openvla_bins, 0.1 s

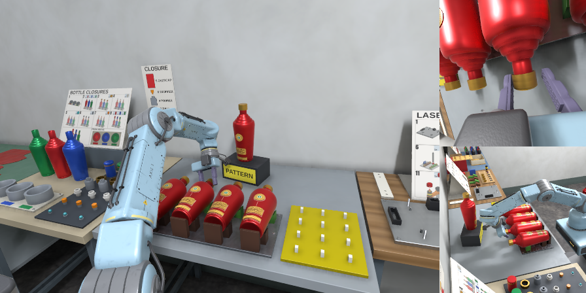R -22 128 953, 15 94 -30, -85 27 46, 44. Base. Camera 500, -8 -94 -34

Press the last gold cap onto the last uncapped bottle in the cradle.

125 121 125 130 128 128 155 128 128 128
